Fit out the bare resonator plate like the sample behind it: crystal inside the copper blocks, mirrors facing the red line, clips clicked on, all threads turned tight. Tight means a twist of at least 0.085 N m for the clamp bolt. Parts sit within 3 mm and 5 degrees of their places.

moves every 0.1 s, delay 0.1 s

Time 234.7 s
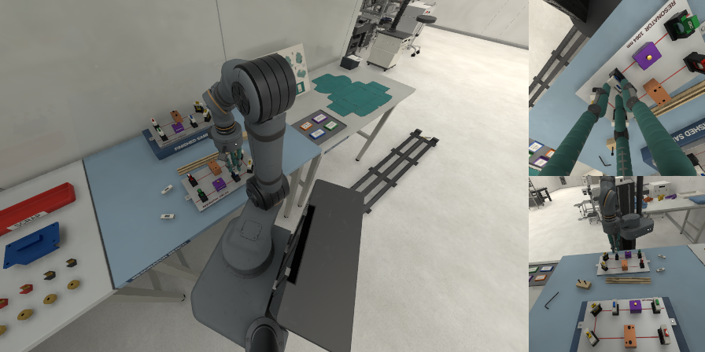C554 R468644366500600500421500438025e500540324

R500505500
R500505500
R500505500
R500505500
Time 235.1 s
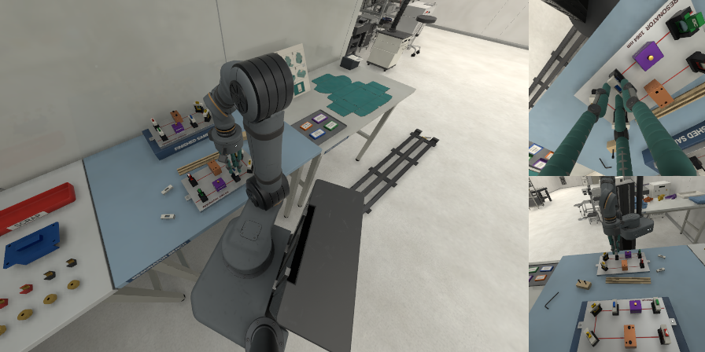C554 R468646366500600500421500439025e499540325

R500505500
R500505500
R500505500
R500505500
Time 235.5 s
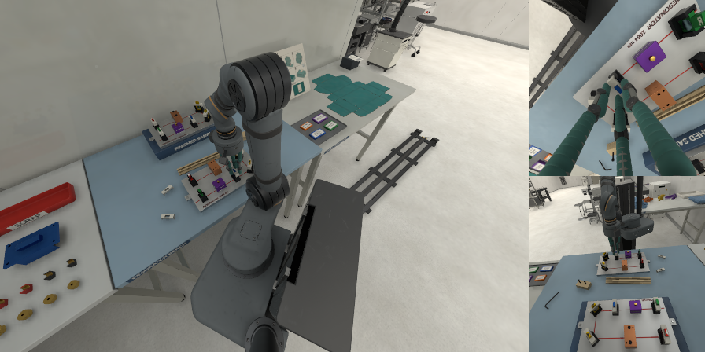C554 R468649366500600500421500439025e498540326

R500505500
R500504500
hold
R500500500500500500490
hold
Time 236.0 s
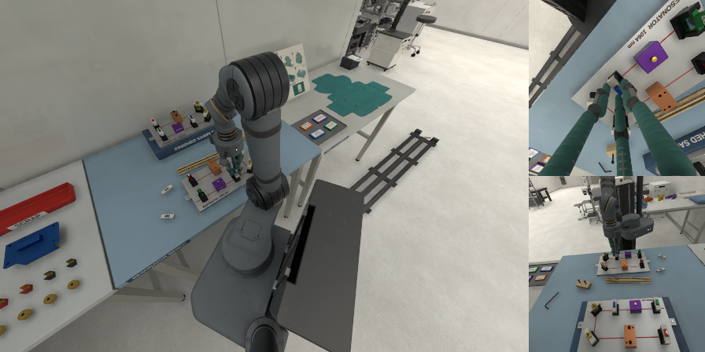C554 R468650366500600500421500439025e497540327

hold
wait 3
R500502500
R500504500
R500505500
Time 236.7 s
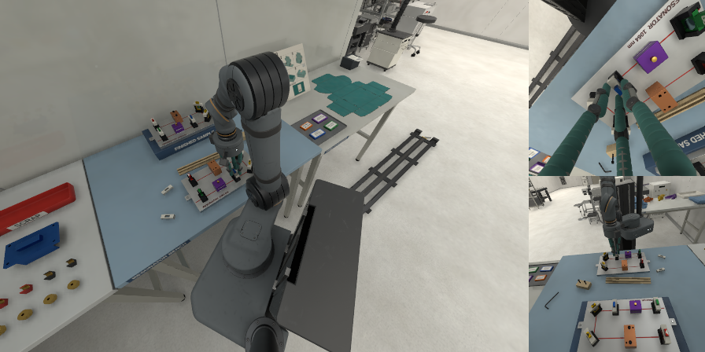C554 R468650366500600500421500439025e497540327

R500507500
R500508500
R500510500
hold
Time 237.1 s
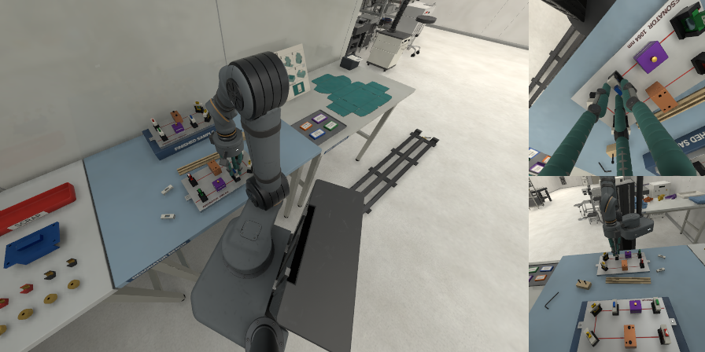C554 R468650366500600500421500439024e497540328

hold
R500508500
R500505500
R500503500
R500501500
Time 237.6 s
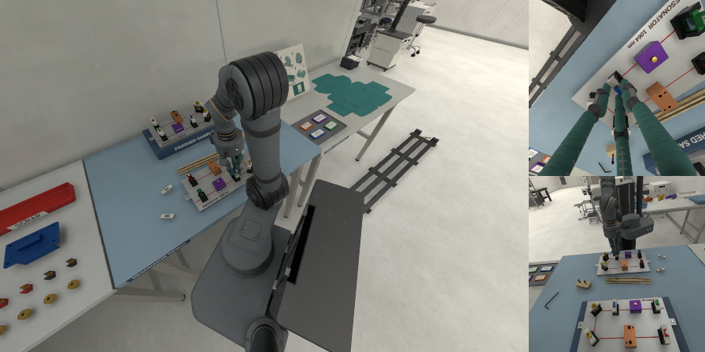C554 R468650366500600500421500439024e497540328

hold
hold
R500503500
R500505500
R500507500
